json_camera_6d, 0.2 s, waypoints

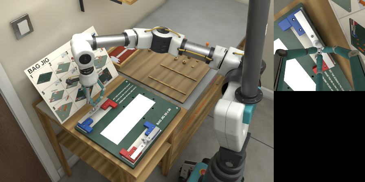R -198 53 1206, 3 68 74, 12 -73 67, 10, tips 0 -12 199, 11 6 200, -8 5 198. Base. Camera 1004, -1 -68 -73
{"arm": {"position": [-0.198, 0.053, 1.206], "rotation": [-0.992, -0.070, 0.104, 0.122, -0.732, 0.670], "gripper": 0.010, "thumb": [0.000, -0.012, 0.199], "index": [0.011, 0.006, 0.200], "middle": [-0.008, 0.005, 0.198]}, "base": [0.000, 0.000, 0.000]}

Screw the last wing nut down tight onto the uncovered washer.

{"arm": {"position": [-0.206, 0.064, 1.205], "rotation": [-0.993, -0.074, 0.096, 0.120, -0.731, 0.671], "gripper": 0.000, "thumb": [0.000, -0.004, 0.196], "index": [0.000, -0.003, 0.196], "middle": [-0.001, 0.001, 0.196]}, "base": [0.000, 0.000, 0.000]}
